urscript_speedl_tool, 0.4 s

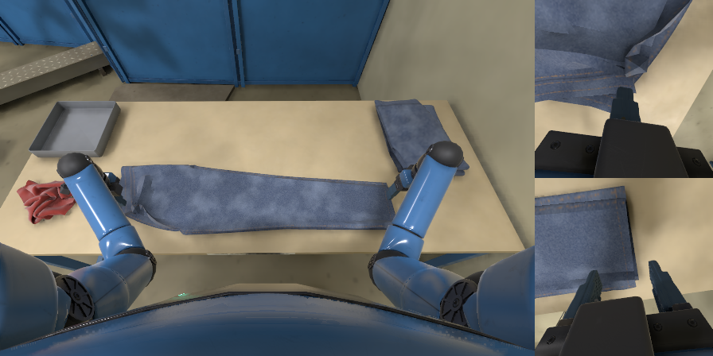R 442 729 354, 0 100 0, 100 0 0, 66. L -499 764 343, 0 100 0, 0 0 -100, 0. Base. Head 0 60. Camera 1641, 0 87 50, 100 0 0

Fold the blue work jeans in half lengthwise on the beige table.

speedl(in_tool([0.000, 0.000, 0.000, 0.00, 0.00, 0.00]), a=5) # right
rq_move(76) # right
speedl(in_tool([-0.005, -0.007, 0.085, 0.00, 0.00, 0.00]), a=5) # left
rq_move(255) # left
set_base([0.000, 0.000, 0.000])
set_head([0.00, 0.00])
